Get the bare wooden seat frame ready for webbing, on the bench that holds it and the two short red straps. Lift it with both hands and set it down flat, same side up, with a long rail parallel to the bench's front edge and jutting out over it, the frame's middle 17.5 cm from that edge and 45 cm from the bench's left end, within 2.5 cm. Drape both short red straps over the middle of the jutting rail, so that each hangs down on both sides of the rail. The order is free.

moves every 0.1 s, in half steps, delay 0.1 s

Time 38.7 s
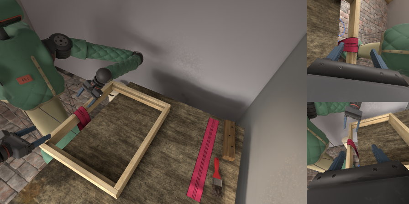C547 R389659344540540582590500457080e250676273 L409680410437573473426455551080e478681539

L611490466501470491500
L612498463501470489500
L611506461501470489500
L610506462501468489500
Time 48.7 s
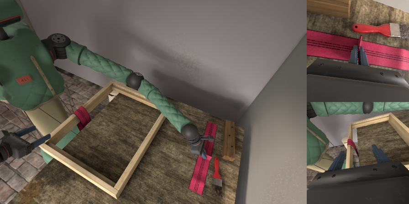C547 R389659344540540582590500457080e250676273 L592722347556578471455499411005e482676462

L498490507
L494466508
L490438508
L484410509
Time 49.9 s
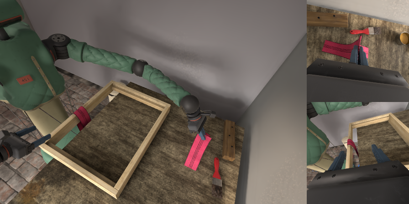C547 R389659344540540582590500457080e250676273 L577677354547581465444497417003e489662479

L430412529497526511500
L425414529497528511500
L424416531497528511500
L418420533497528511500
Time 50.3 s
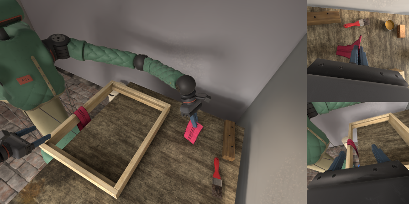C547 R389659344540540582590500457080e250676273 L561658359534583456429491430003e490657490

L413426537497528511500
L403432538497530511500
L402442541498532513500
L396452543498532513500
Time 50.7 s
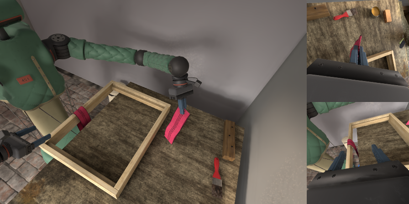C547 R389659344540540582590500457080e250676273 L543644367518584449418484445003e491654499

L395462545496532514500
L391470546496532514500
L389478547498532513500
L385488548498532513500
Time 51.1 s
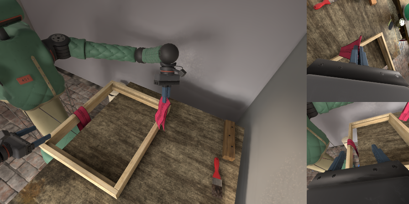C547 R389659344540540582590500457080e250676273 L521636376498584445409476466003e490655508

L387496548498532513500
L390500549498530513500
L388506550496530514500
L388510550496530512500
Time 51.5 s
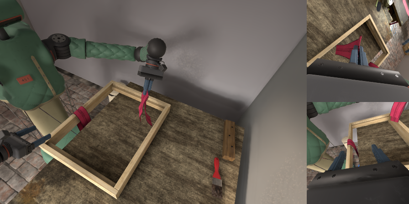C547 R389659344540540582590500457080e250676273 L497636386480582447406468486003e488658518

L386510550497532511500
L390510549498530513500
L390510549498530513500
L388512551498530513500
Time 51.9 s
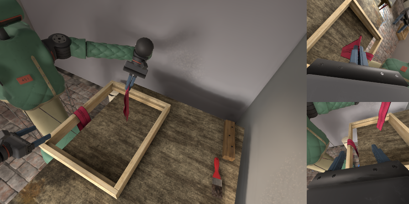C547 R389659344540540582590500457080e250676273 L474638396462579451408460507003e486663526

L390510551498530513500
L388510551498530513500
L388510551497530511500e490520520
L387510554497530511500
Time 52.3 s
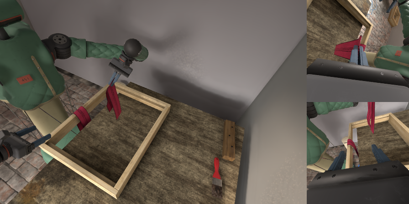C547 R389659344540540582590500457080e250676273 L451641406447574460415454526003e483668533

L389508553498530513500
L394508550498528513500
L401508545497526511500
L416508540499524509500
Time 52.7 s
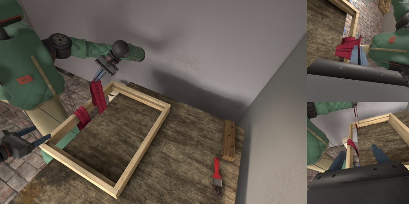C547 R389659344540540582590500457080e250676273 L429643417434569470426448543003e481671538

L431504533499520509500
L451502524498514507500
L468502517499508504500
L482500510
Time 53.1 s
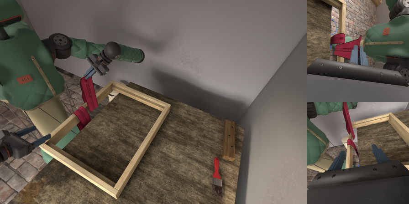C547 R389659344540540582590500457080e250676273 L416645423428566478435446553003e480675538

L493498504501502502500
hold
hold
hold
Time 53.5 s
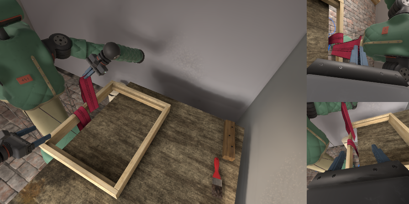C547 R389659344540540582590500457080e250676273 L415645423427565480436445553003e480675538

hold
hold
hold
hold
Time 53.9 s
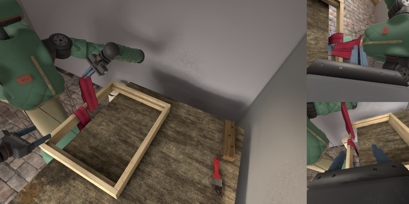C547 R389659344540540582590500457080e250676273 L415645423427565480436445553003e480675538

hold
hold
hold
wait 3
L488500508
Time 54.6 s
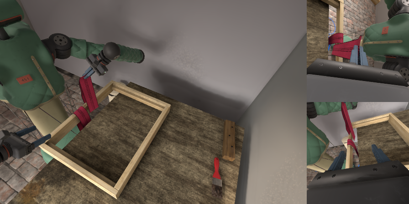C547 R389659344540540582590500457080e250676273 L415645423427565480436445553003e480675538

L475502514
L459504522
L448508528
L446518528
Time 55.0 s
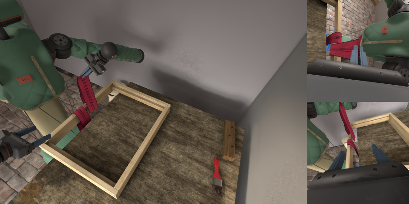C547 R389659344540540582590500457080e250676273 L410646426427565480436445553003e479675540

L452532526
L470554516e482518533
L488574508
L499584503
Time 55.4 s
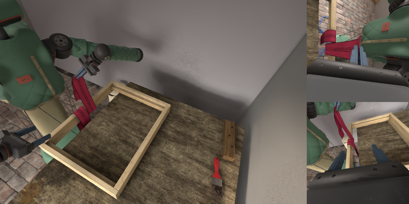C547 R389659344540540582590500457080e250676273 L401651430427565480436445553003e476677546

L501586502
L501586502
L499584503
L500582500
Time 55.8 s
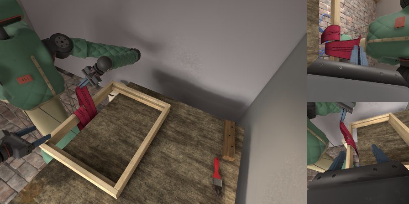C547 R389659344540540582590500457080e250676273 L400672430427565480436444553003e470683554

L500584500
L501576502
L501568502
L501550502
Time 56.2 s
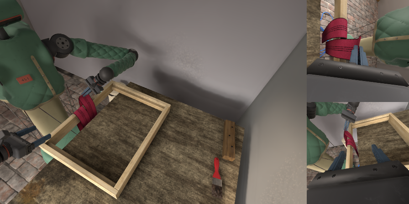C547 R389659344540540582590500457080e250676273 L401689430427565480436444553003e465688560

L498532501
L498516501
hold
hold
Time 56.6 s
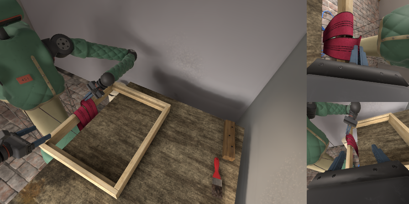C547 R389659344540540582590500457080e250676273 L401697430427565480436445553003e463691562

hold
hold
hold
hold
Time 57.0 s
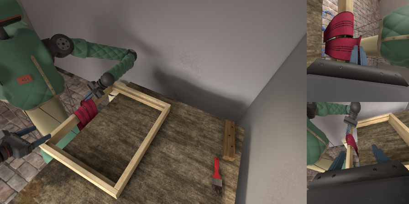C547 R389659344540540582590500457080e250676273 L401697430427565480436445553003e463691562

hold
hold
hold
hold
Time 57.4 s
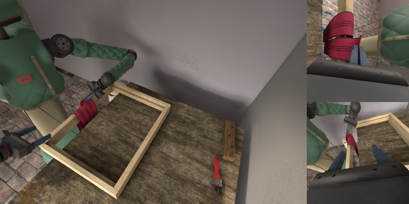C547 R389659344540540582590500457080e250676273 L401697430427565480436445553003e463691562

hold
hold
hold
hold
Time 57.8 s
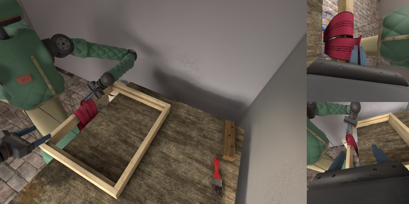C547 R389659344540540582590500457080e250676273 L401697430427565480436445553003e463691562

hold
L499498503500500500540
L499498503500500500540
L499498503500500500540
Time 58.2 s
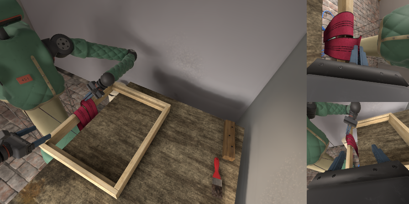C547 R389659344540540582590500457080e250676273 L401697430427565480436445553003e463691562

L498498501498500501527
hold
hold
L501494504
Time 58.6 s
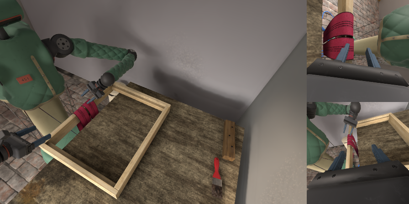C547 R389659344540540582590500457080e250676273 L401697430427565479436445554049e463691562

L508486504
L518474504
L532458508
L546444512499500498540
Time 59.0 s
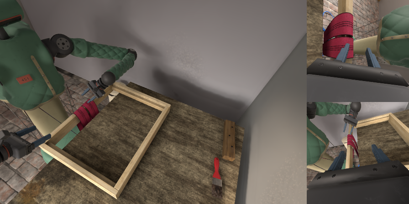C547 R389659344540540582590500457080e250676273 L403695431427565479436445554049e463689563

L557436513
L565430512
L571430512
L573432512
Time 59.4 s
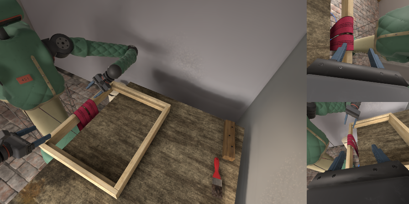C547 R389659344540540582590500457080e250676273 L414682433427565479436446554075e465681565

L567440512e512474492
L554452510
L536466507
L523476505
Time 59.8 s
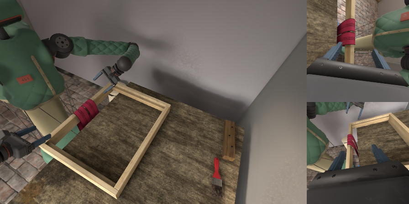C547 R389659344540540582590500457080e250676273 L429670435427565479436446554089e467675566

L509488503
L503496501
hold
hold
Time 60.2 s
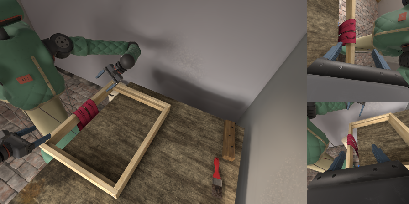C547 R389659344540540582590500457080e250676273 L432667436427565479436445554089e467674565

hold
hold
L496498501
hold
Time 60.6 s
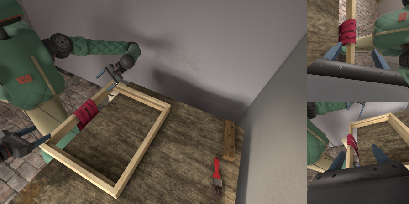C547 R389659344540540582590500457080e250676273 L432667435427565479436445554089e467674565

hold
L498498501
hold
hold
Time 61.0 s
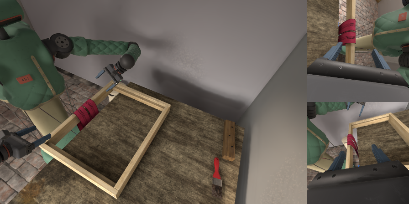C547 R389659344540540582590500457080e250676273 L432667435427565479436445554089e467674565

hold
hold
hold
hold
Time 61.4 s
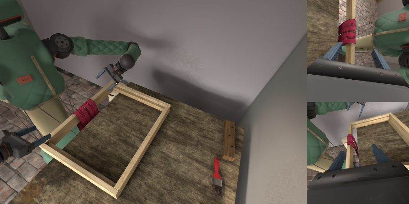C547 R389659344540540582590500457080e250676273 L432667435427565479436445554089e467674565

done
